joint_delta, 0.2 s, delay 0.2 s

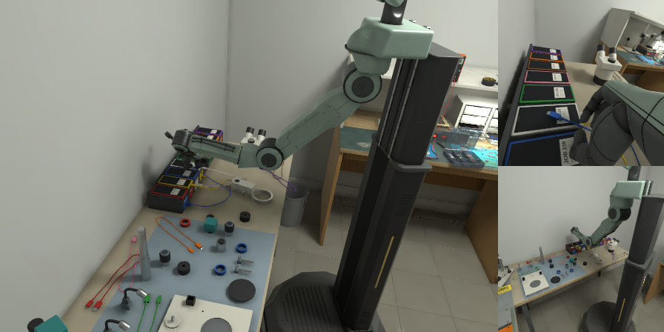R joints 16 35 62 -42 -102 123, 630 -319 862, 21 -26 -94, -76 -65 1, 6, tips 22 39 129, 24 74 131, 8 53 90, -13 49 80. Torso joints 665. Base. Camera 572 1127 1745, -11 -85 -52, -99 9 6

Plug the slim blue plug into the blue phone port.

R523551415505506556500t500499500i500500500m500500500r500500500 B500500500
